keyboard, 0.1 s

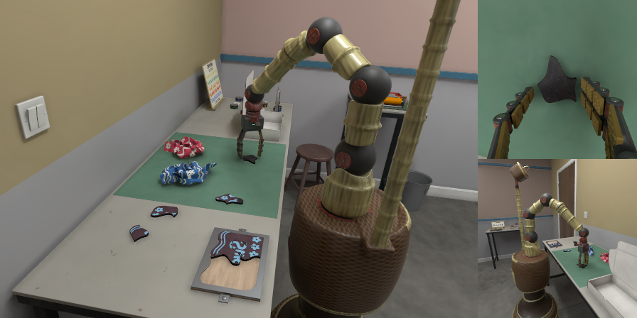R 82 624 1368, -1 100 1, -96 0 -27, 79. Base. Camera 653, 2 43 90, 100 -5 0

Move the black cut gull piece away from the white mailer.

> f1
